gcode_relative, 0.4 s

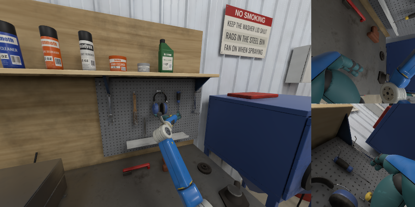R 761 -308 1357, 99 0 12, 0 -100 0, 96, tips 15 -36 106, 22 130 107, 4 130 108. L 341 58 1151, -23 -97 12, -72 25 64, 96, tips 15 12 123, 21 -106 124, 4 -106 125. Base. Head -18 12. Camera 142 -29 1569, 93 -30 -21, -31 -95 0

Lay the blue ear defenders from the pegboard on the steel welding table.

T1 G91 G1 X38.8 Y-2.2 Z-10.7 A1.3 B0.0 C1.5 S96.0
